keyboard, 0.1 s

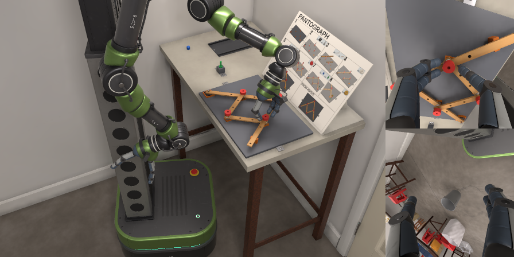R -266 1151 993, -52 85 -14, 85 52 -1, 126, tips 0 -75 146, 12 74 147, -12 74 147. L 227 1008 1130, 0 100 0, -85 0 -53, 33, tips 0 25 146, 12 -25 146, -12 -25 147. Base. Camera 1869, -3 69 73, 100 4 0

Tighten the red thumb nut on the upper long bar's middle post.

L> f1
